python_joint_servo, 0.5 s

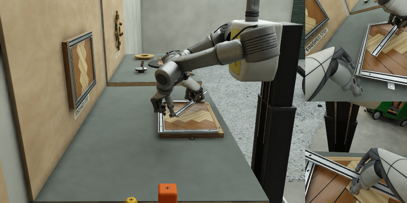R joints 60 22 -65 123 98 -93 -35, 332 30 80, -1 -29 -96, -86 49 -14, 11, tips 17 32 123, 18 69 124, 7 49 68, -11 47 60. L joints 61 91 -75 125 109 -44 -13, 480 326 118, -27 -3 -96, -56 82 13, 20, tips 16 -26 122, 17 -76 124, 7 -47 80, -11 -43 71. Torso joints 746. Base. Camera 533 1484 579, 1 -95 -32, -100 0 -2
right.servo_j([1.051, 0.384, -1.130, 2.146, 1.713, -1.631, -0.609])
right.gripper.move(0.011)
right.move_thumb(0.017, 0.032, 0.123)
right.move_index(0.018, 0.069, 0.124)
right.move_middle(0.007, 0.049, 0.068)
right.move_ring(-0.011, 0.047, 0.060)
left.servo_j([1.072, 1.589, -1.303, 2.186, 1.902, -0.771, -0.234])
left.gripper.move(0.020)
left.move_thumb(0.016, -0.026, 0.122)
left.move_index(0.017, -0.076, 0.124)
left.move_middle(0.007, -0.047, 0.080)
left.move_ring(-0.011, -0.043, 0.071)
torso.move(0.746)
base.move(0.000, 0.000, 0.000)

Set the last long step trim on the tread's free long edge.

right.servo_j([1.171, 0.145, -1.302, 2.139, 1.746, -1.640, -0.738])
right.gripper.move(0.000)
right.move_thumb(0.017, 0.046, 0.117)
right.move_index(0.020, 0.056, 0.118)
left.servo_j([1.074, 1.590, -1.302, 2.187, 1.903, -0.773, -0.232])
left.move_ring(-0.011, -0.044, 0.071)
torso.move(0.745)
